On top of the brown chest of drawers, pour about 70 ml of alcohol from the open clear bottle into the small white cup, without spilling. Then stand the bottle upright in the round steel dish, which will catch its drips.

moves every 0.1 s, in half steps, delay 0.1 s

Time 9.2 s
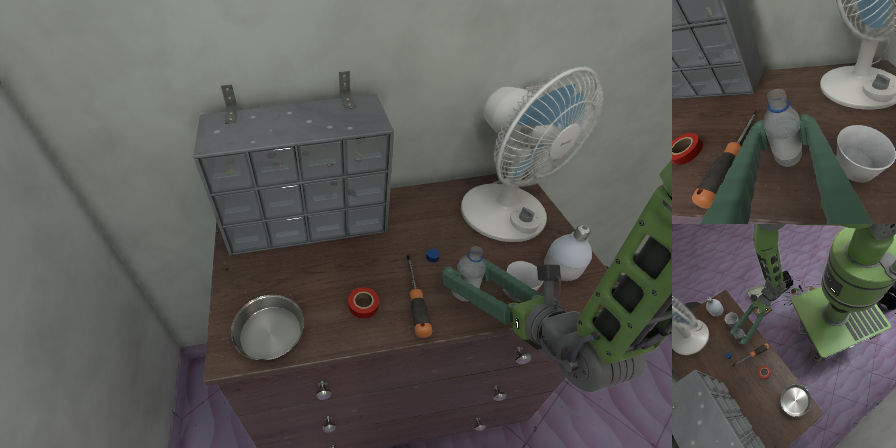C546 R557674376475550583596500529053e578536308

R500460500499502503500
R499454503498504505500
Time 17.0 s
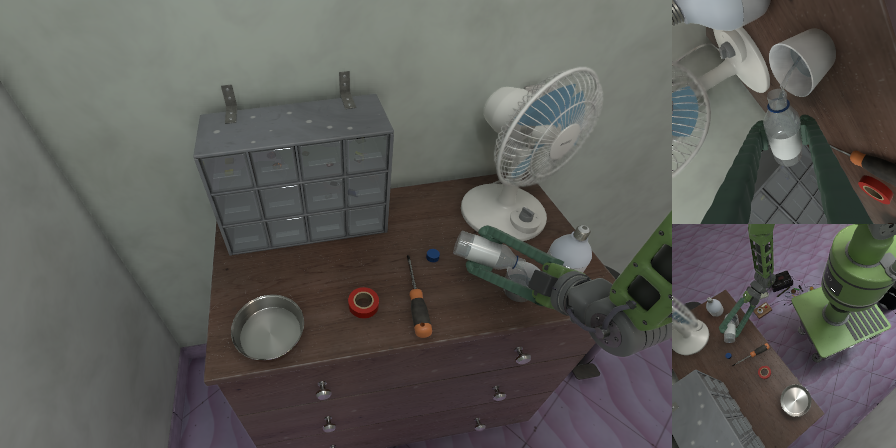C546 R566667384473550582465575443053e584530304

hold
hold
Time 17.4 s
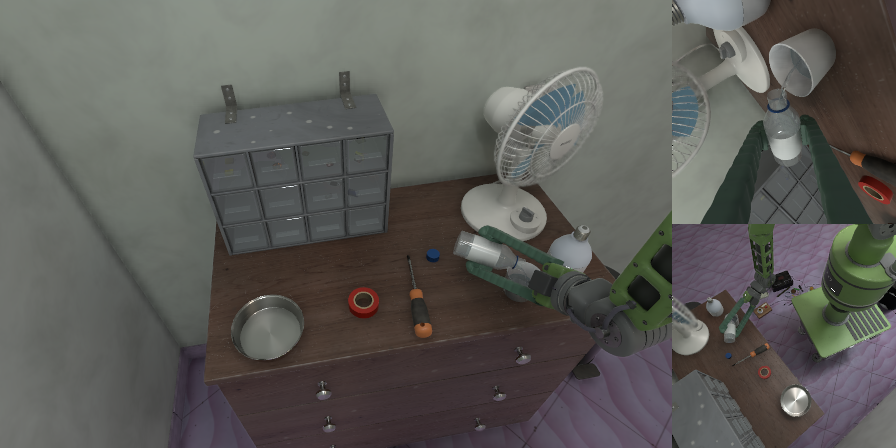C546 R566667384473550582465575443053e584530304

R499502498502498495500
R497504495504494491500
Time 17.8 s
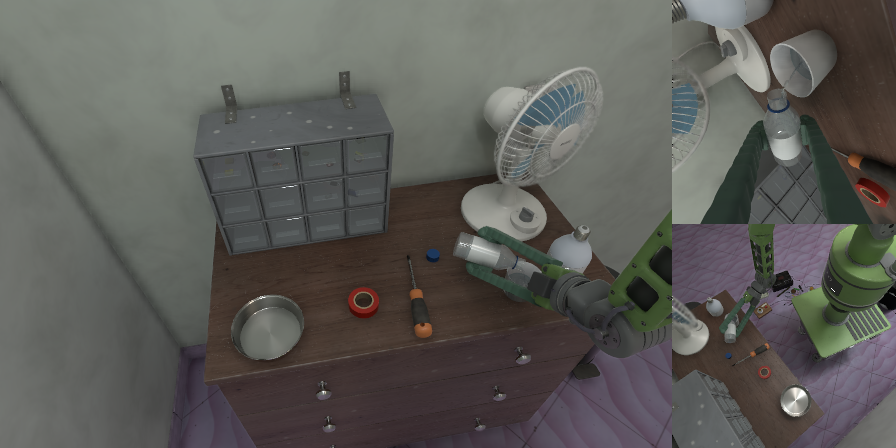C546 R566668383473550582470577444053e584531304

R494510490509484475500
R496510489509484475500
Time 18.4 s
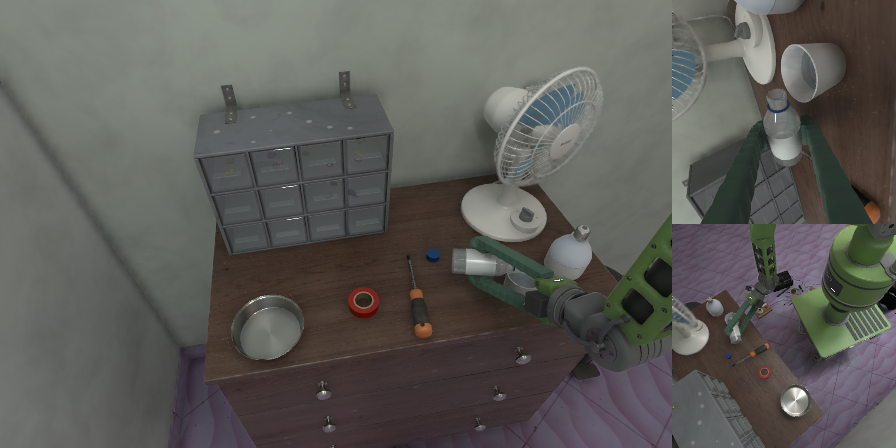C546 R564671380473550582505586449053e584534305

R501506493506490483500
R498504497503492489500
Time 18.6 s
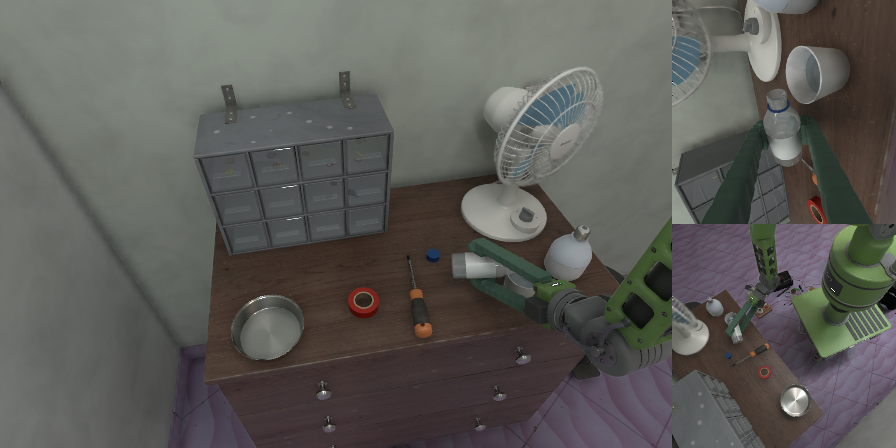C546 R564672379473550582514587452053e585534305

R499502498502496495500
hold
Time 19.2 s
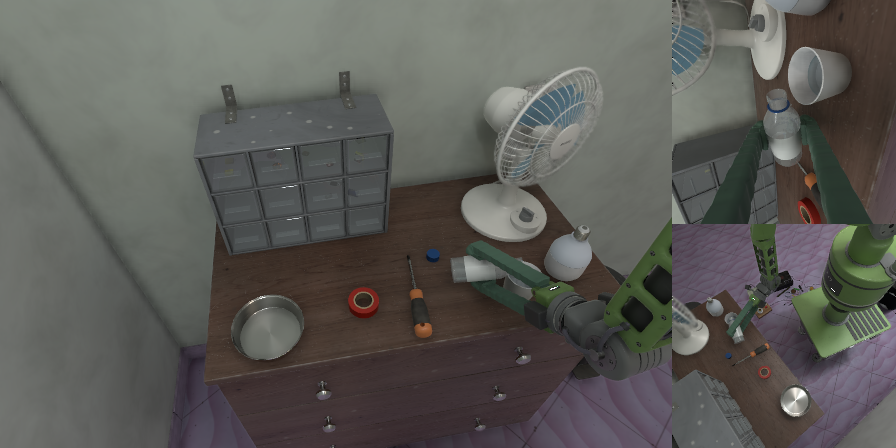C546 R564672378473550582519587454053e585534305

R489484501503494489500
R485478502506492485500
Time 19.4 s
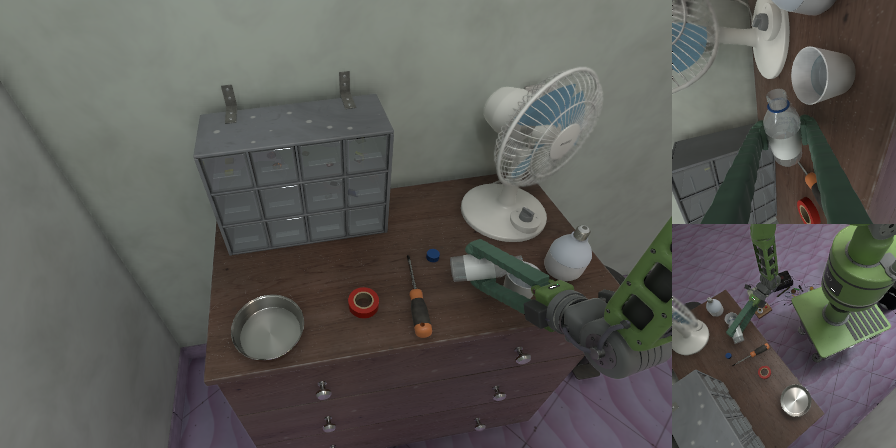C546 R563671379473550582522586455053e583533305

R479472500507488480500
R475466500508484477500
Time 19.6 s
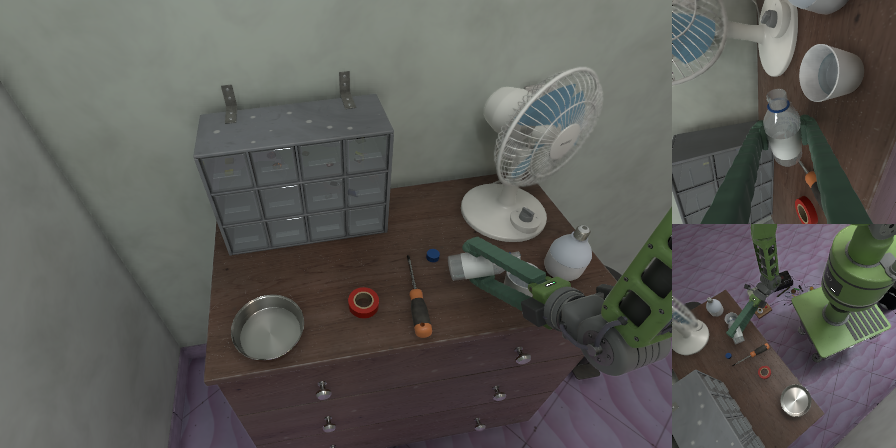C546 R561668379473550582529586458053e581530305

R463466500510482476500
R453468499513478474500
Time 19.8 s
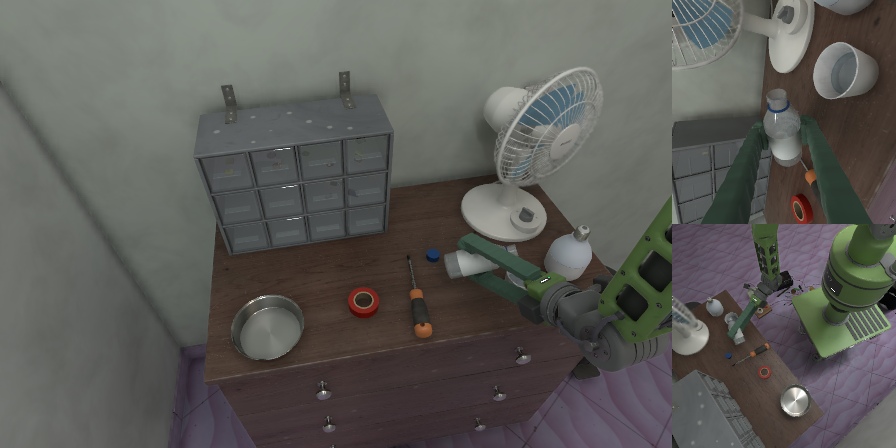C546 R558664379472550582540584462053e578526305

R445474492513476474500
R439480489514476476500
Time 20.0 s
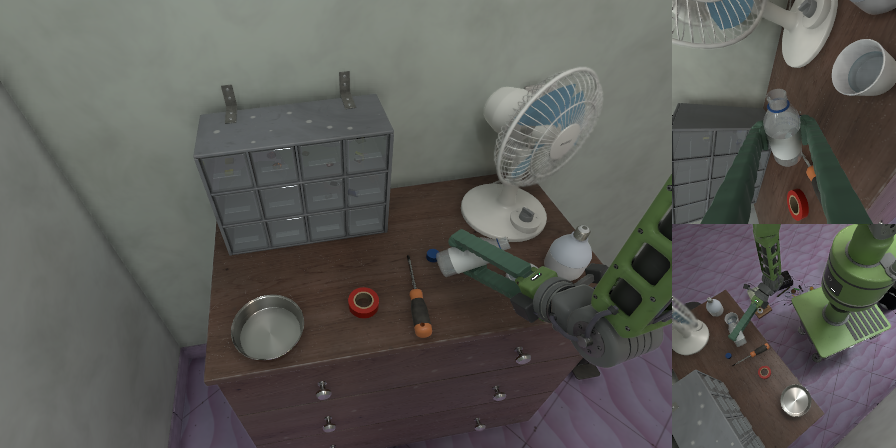C546 R553661378470549582551581470053e575524305

R429490485516474480500
R421496482517472481500
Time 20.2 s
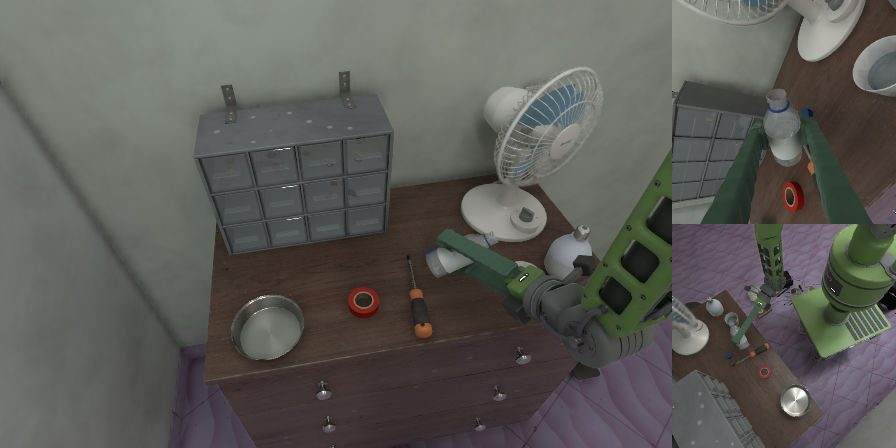C546 R546659377467547582560577479053e571524306

R418498480515470482500
R417500478515470482500
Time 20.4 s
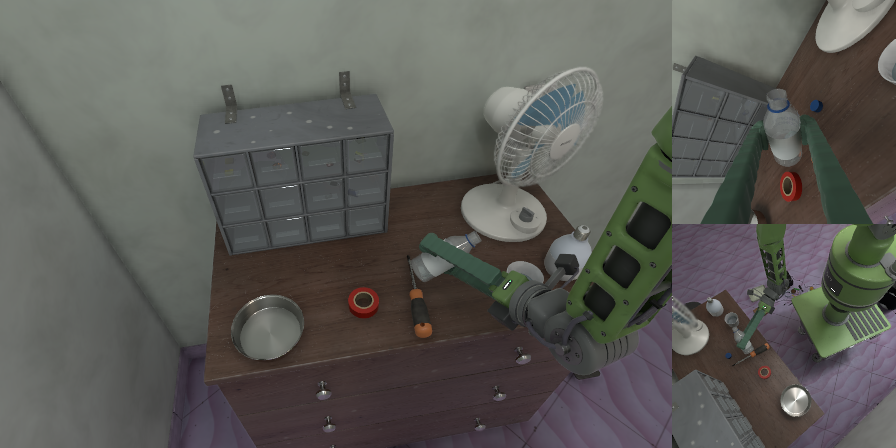C546 R537659375462545581567573491053e567526307

R416500476517470481500
R416502476515470482500
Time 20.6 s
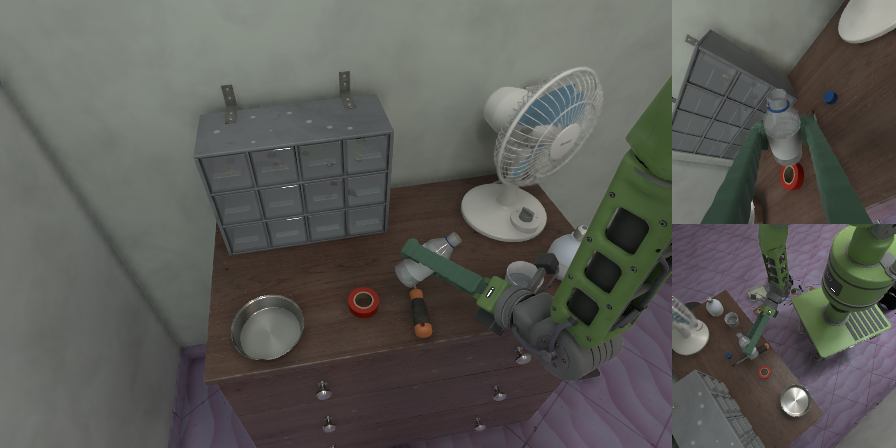C546 R528659373456543579573568503053e562527308

R417500478515470482500
R417500478515470482500
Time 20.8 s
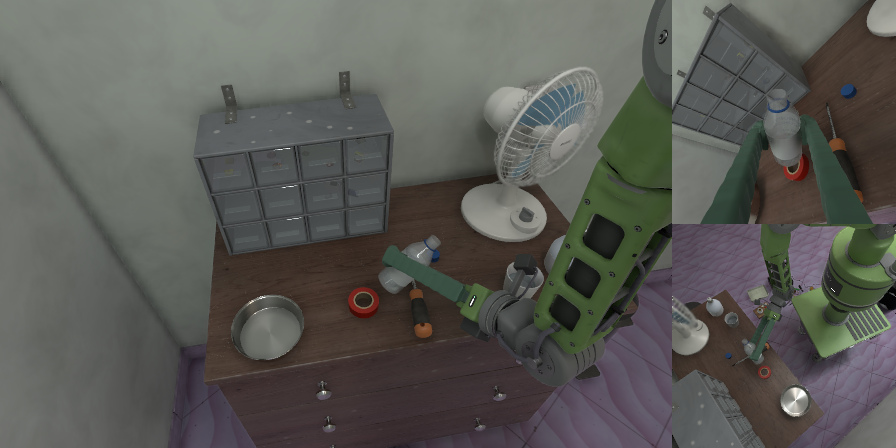C546 R518659370451542576577562515053e558528309

R417502478515470482500
R416502476515470482500
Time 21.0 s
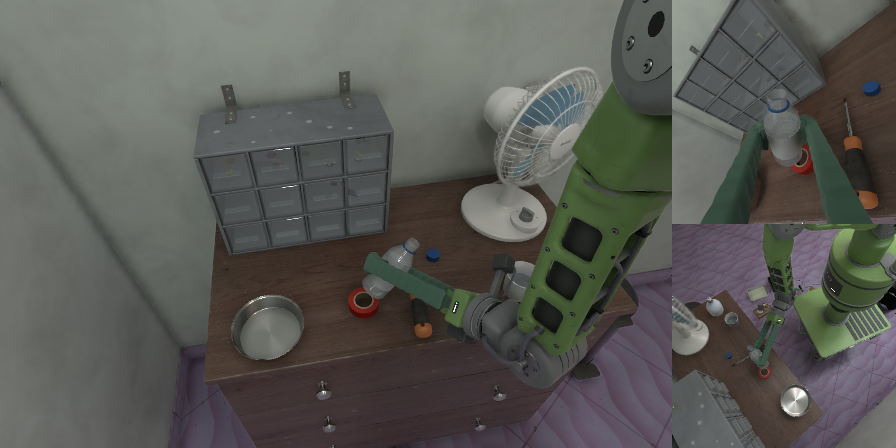C546 R509659368446542573579555527053e553529310

R417500475515470482500
R418500477515470482500
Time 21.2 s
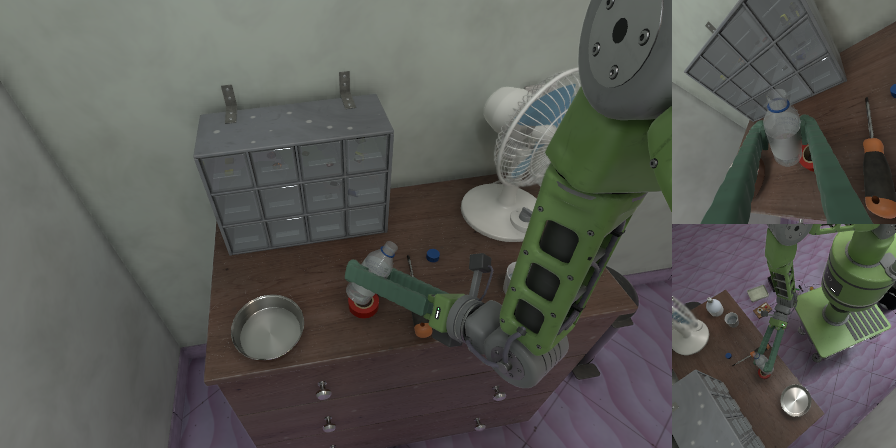C546 R500660365441541569579548539053e547529310

R417500478515470482500
R417500478517470481500
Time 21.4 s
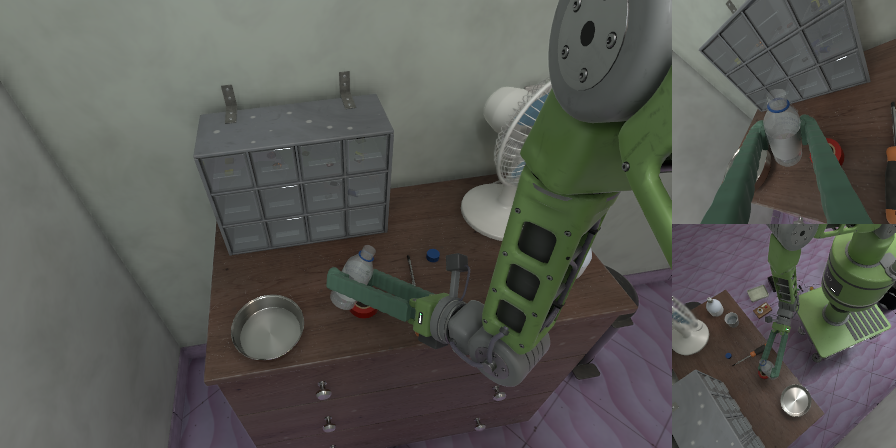C546 R491660363436542565577540550053e542528309

R417500478517470481500
R418502477515470482500
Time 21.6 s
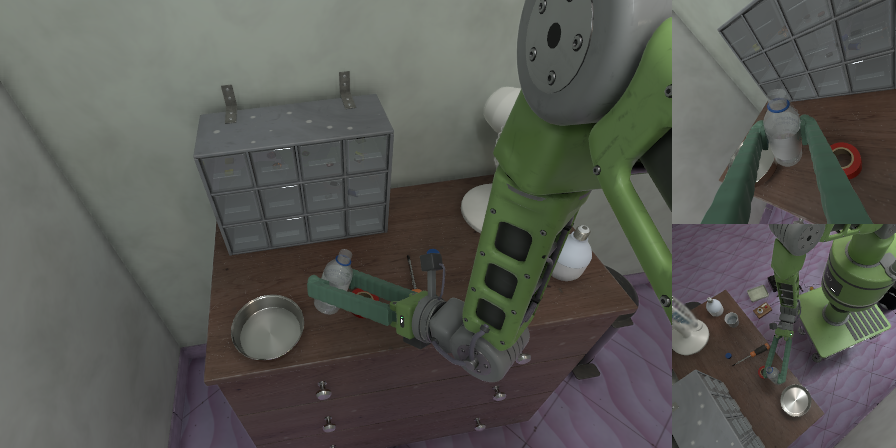C546 R481660360432542560573530561053e536528309

R418502477515470482500
R418502477515470482500
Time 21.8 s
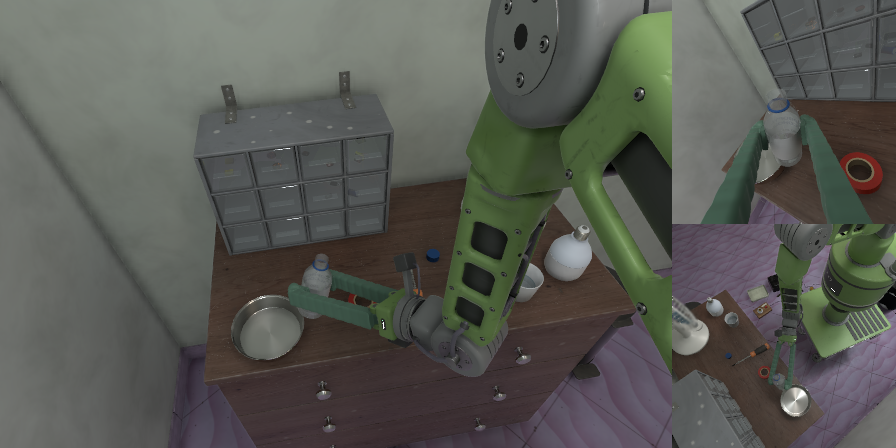C546 R472660358429544555568522570053e531527307

R424502479514474483500
R432500481512476484500
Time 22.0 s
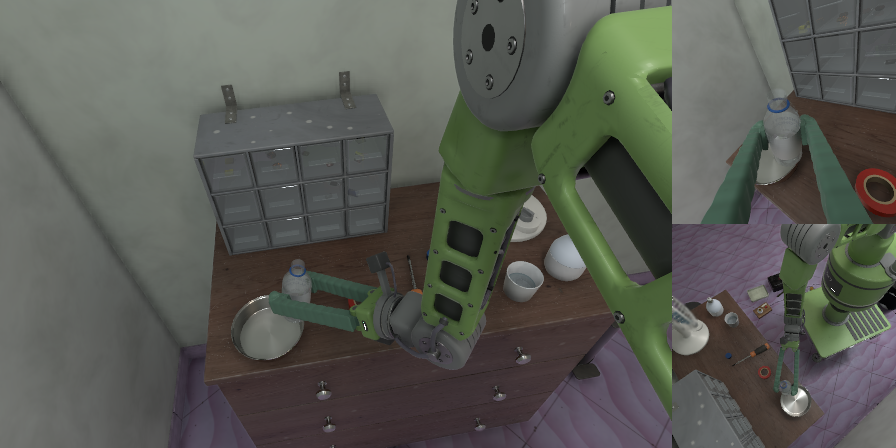C546 R463660355426546550561513578053e525526306

R445500483511480487500
R456500488509484491500
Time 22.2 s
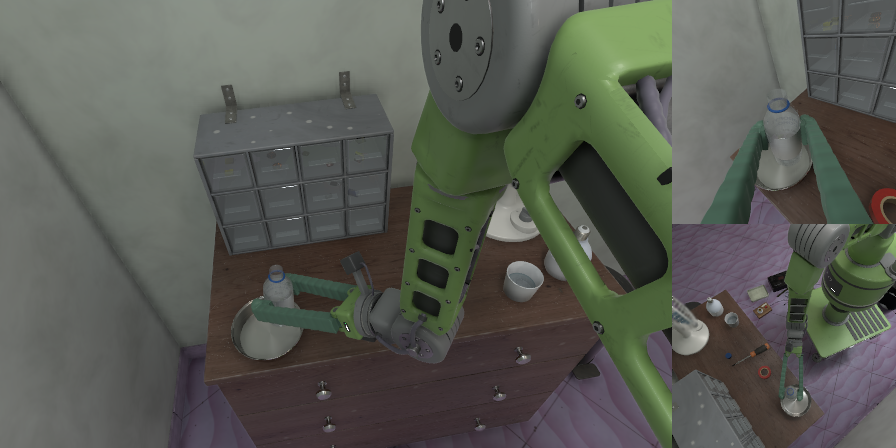C546 R456660353425548546555506584053e521525304

R470500492505488493500
R481500495503492496500
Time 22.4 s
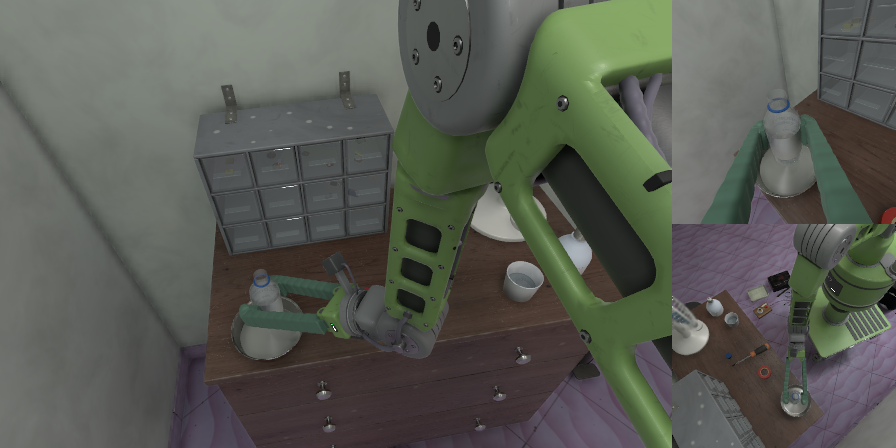C546 R452660352424549543550501587053e519524303

R492500498
hold
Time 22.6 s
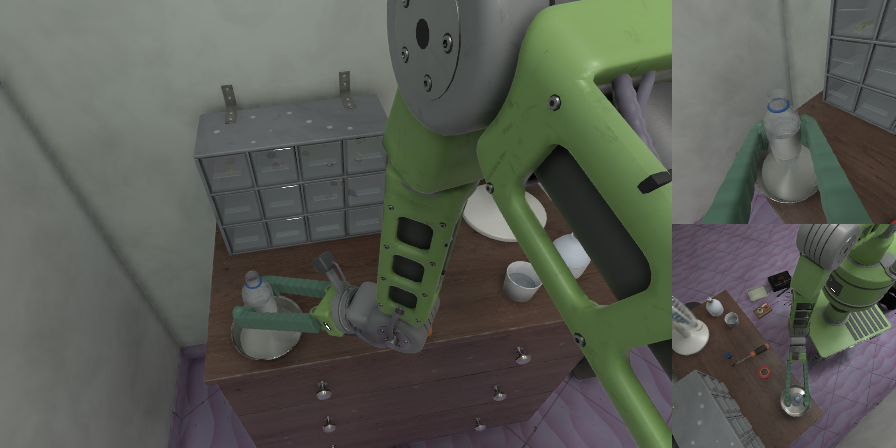C546 R450660352424550542548500588053e518524303

R500500500
hold
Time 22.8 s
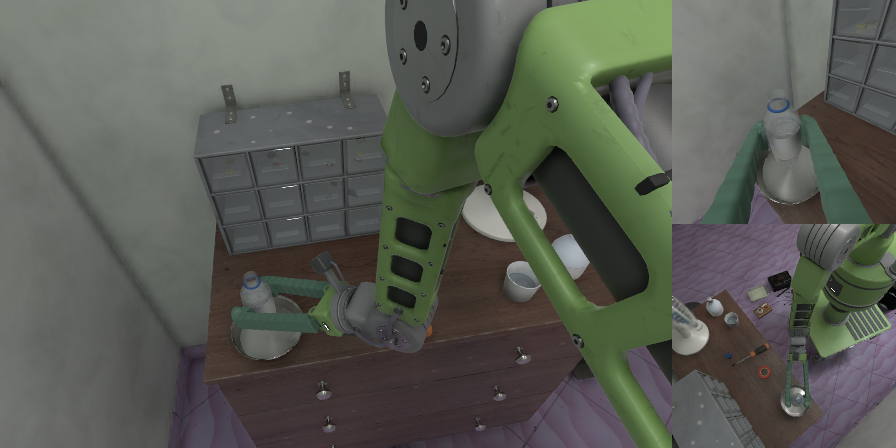C546 R450660352424550541548500588053e518524303

hold
R502506499
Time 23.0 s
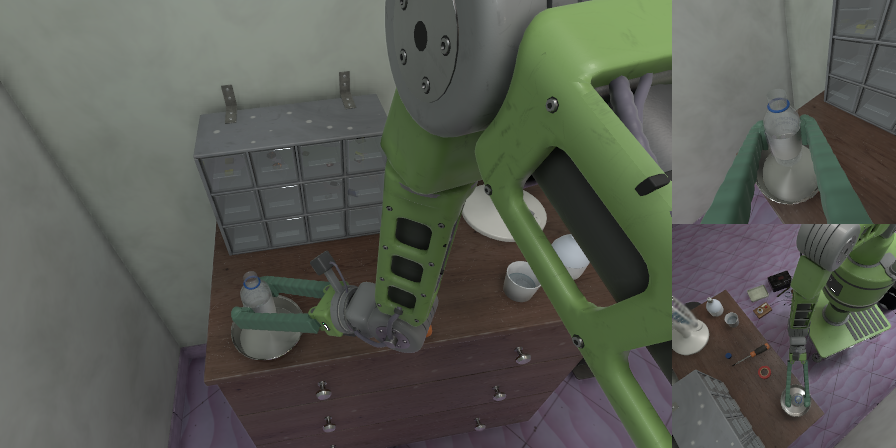C546 R450660352424550541548500588053e518524303

R503514498
R504526500
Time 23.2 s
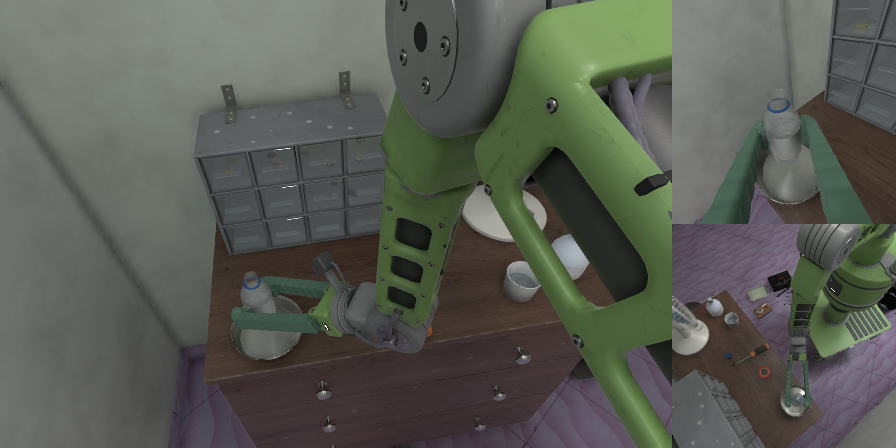C546 R450661351424550541548501588053e518525303

R504536500
R505540497
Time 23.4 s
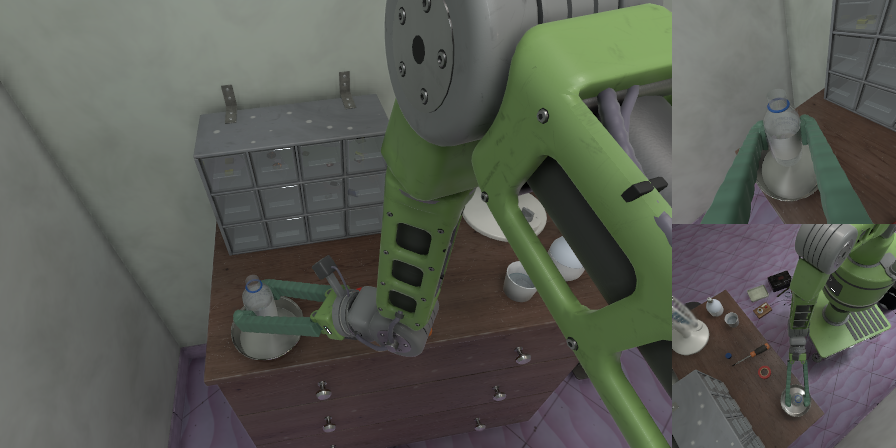C546 R451665352424550541548501588053e518529305

R505536497
R504528500
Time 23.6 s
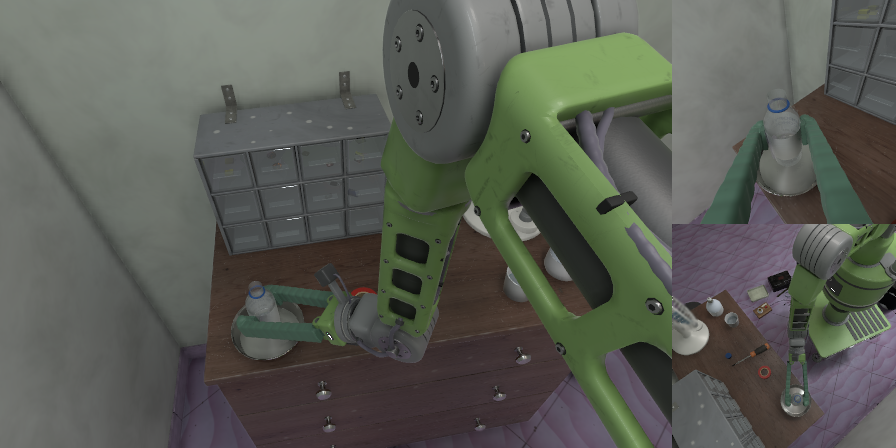C546 R452669351424550541548501588053e518533306

R502520499
R502512499
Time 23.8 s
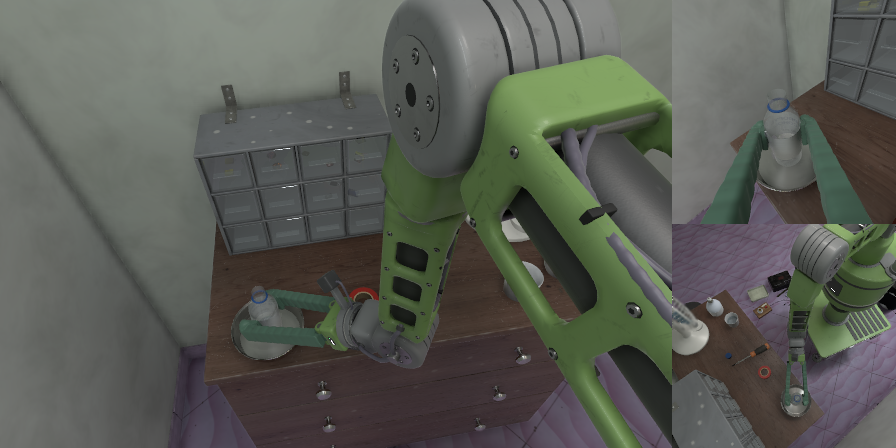C546 R452672351424550541548501588053e518535307

R500506500
hold
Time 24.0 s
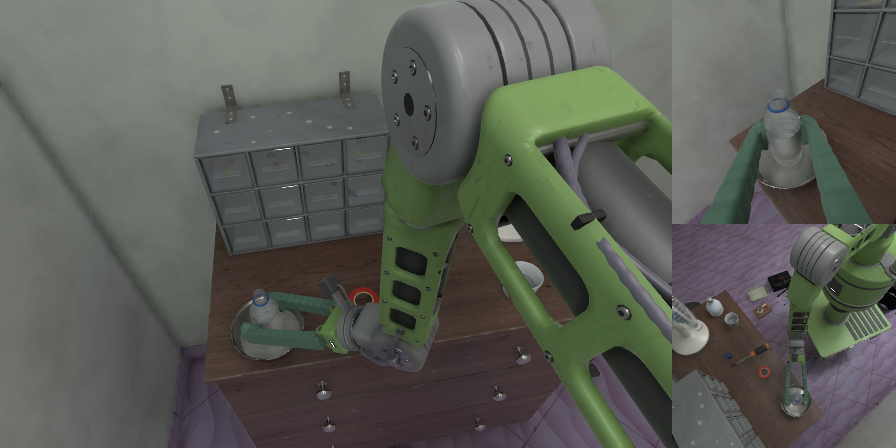C546 R452673351424550542548501588053e518536307

hold
R500504500499500498519
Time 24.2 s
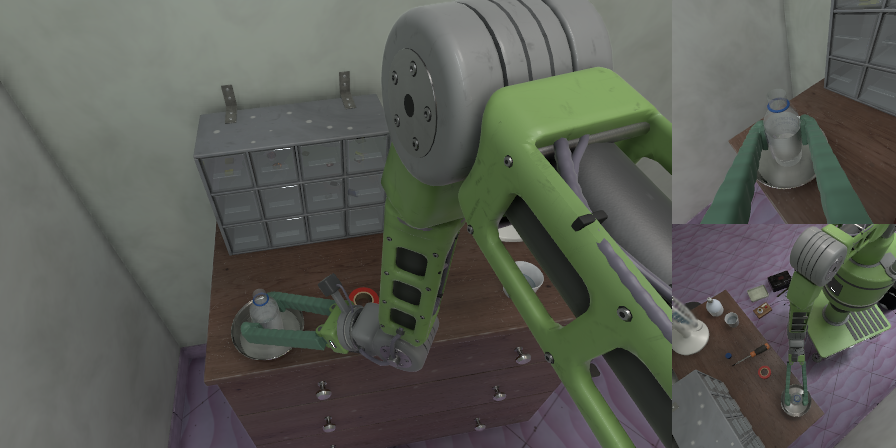C546 R452673351424550542548500588053e518536307

hold
hold
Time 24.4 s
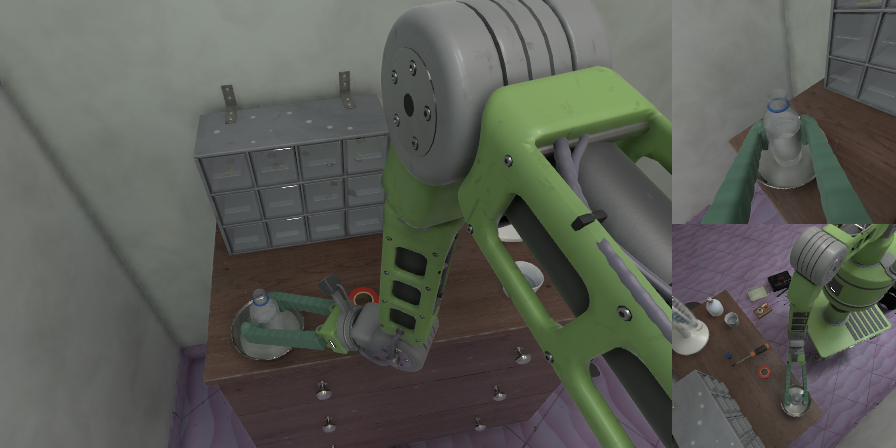C546 R452673351424550541548500588053e518535307

hold
hold
